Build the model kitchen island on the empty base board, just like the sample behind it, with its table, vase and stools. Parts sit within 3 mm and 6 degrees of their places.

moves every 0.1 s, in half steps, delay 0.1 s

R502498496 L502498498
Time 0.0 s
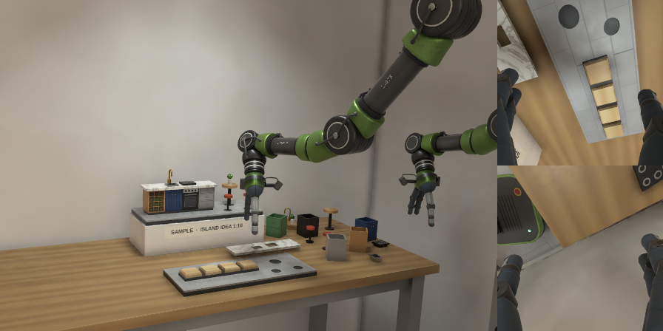C510 R645609677500600500491500600126t500425646i512574647m488574647e684528622 L505609636500600500509500400126t500575645i512426647m488426647e565536594

R500498504504496504500 L502498496504504504500
R495498514507490513500 L504496496511508511500
R487498529514480523500 L510486481511522515500
R482496542519470532500 L520470458503538514500
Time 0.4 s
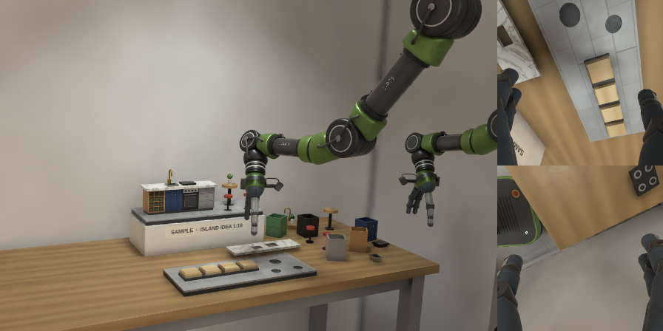C510 R644609679496600502488497599126t500425646i512574647m488574647e684528622 L505609636497600503506503400126t500575645i512426647m488426647e567538593

R476492554526458541500 L529452433496556516500
R471488563532450545500 L537438415494570518500
R471482565536442546500 L540434406498578520500
R471476563540438544500 L542432402504582521500
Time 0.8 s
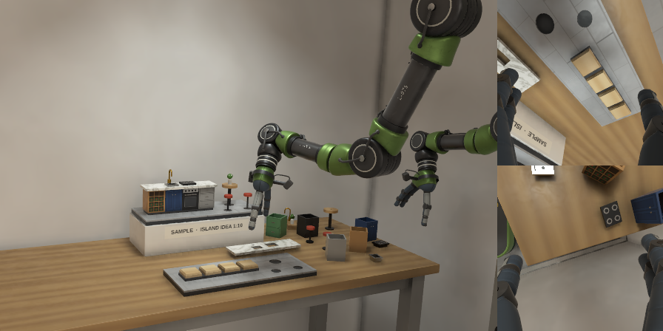C510 R639608689471595513467478592126t500425646i512574647m488574647e686528622 L509602626489599505473502404126t500575645i512426647m488426647e580548580

R472472555540434540500 L540432402510582521500
R475470546543432534500 L538432401514584522500
R478468536543430530500 L538434405516582520500
R479468528544428525500 L535438409516580518500
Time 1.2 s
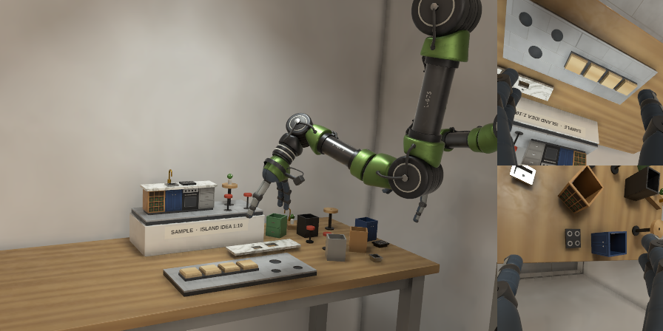C510 R633604699444581517445449565126t500425646i512574647m488574647e689528624 L516590610483597519430501428126t500575645i512426647m488426647e599555560

R482470522542426520500 L530444419516570516500
R484472516543426516500 L525452430517560512500
R485476511543424512500 L520462446513546507500
R486480503543424508500 L516472461510534505500
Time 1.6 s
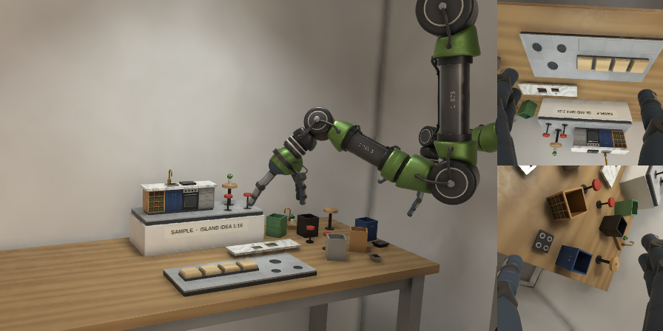C510 R629598702429570508433430522126t500425646i512574647m488574647e690528624 L521581597486593535408501462126t500575645i512426647m488426647e617555548

R486482499544424502500 L511482475506522505500
R488484495544424500500 L505490486504512502500
R491488493543424496500 L503496492
R491490493543426494500
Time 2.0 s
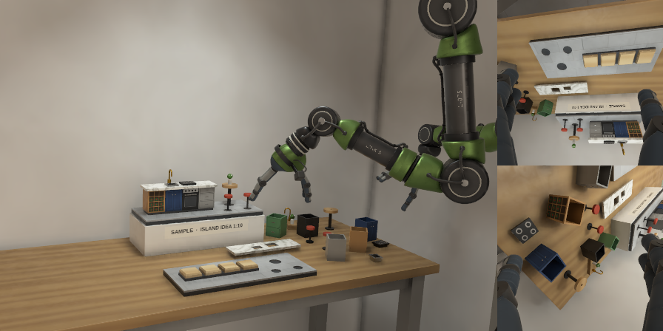C510 R627596702428569493435429473126t500425646i512574647m488574647e690529624 L522578593489591539403500474126t500575645i512426647m488426647e623554548

R493494493543426490500
R492494495543426488500
R494496495544426484500
R494496499546428483500
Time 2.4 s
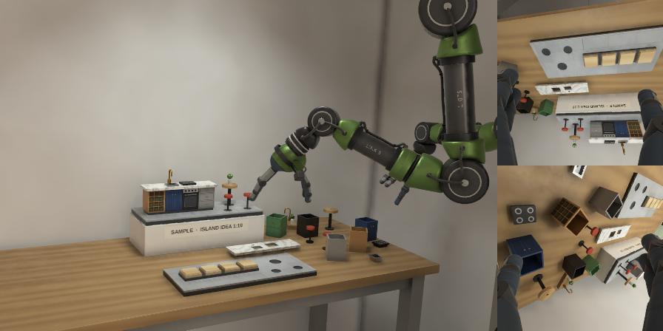C510 R625595701438576481453444431126t500425646i512574647m488574647e688529623 L522578593489591540403500474126t500575645i512426647m488426647e623554548

R494496503546428481500
R493496505547430477500
R495494510545432476500
R495494514543438476500
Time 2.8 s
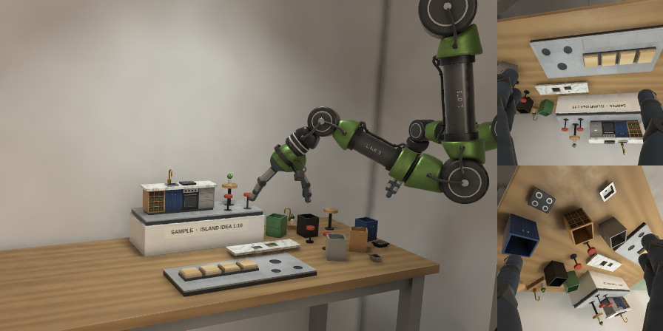C510 R624595702457588480483471406126t500425646i512574647m488574647e686530621 L522578593489591540403500474126t500575645i512426647m488426647e623554548

R494492516538446478500
R494490516534454479500
R497490514528464483500
R499492510521472488500
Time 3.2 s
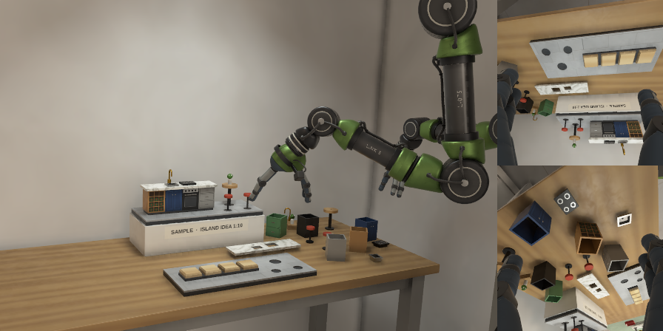C510 R623594705474596490512493401126t500425646i512574647m488574647e684530619 L522578593489591540403500474126t500575645i512426647m488426647e623554548

R499494506513482491500
hold
hold
R502498498502500500500
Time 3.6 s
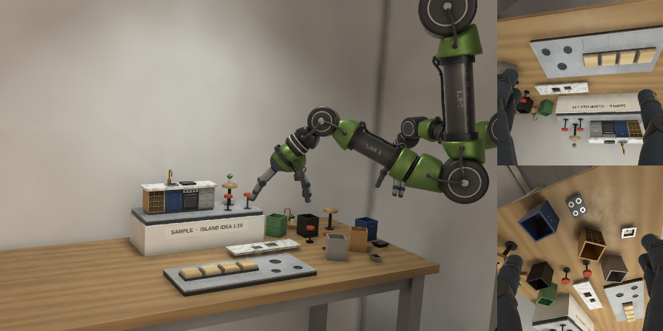C510 R623593707480598495522499403126t500425646i512574647m488574647e683530619 L522578593489591540403500474126t500575645i512426647m488426647e623554548

hold
hold
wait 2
R504498496 L504496496
R507496495
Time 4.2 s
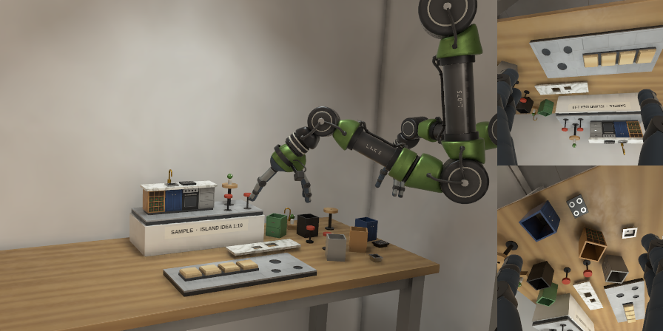C510 R623593707480598496522500403126t500425646i512574647m488574647e683530618 L522578593489591540403500474126t500575645i512426647m488426647e623554548

hold
hold
L502498496
hold
hold
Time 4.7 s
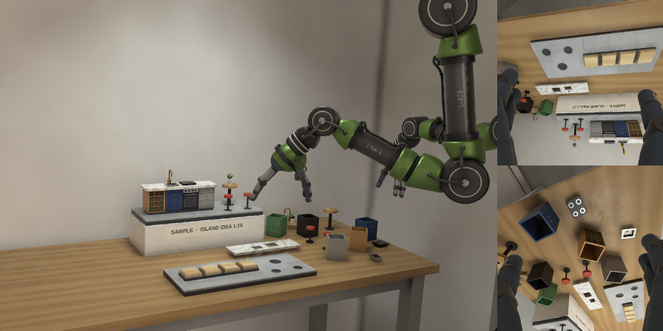C510 R623593707480598496522500403126t500425646i512574647m488574647e683531618 L522578592489591540403500474126t500575645i512426647m488426647e623554548

R512498485500504500500
R525496470500506498500
R543494448500512496500
R557492429501516492500
R573492411501520490500
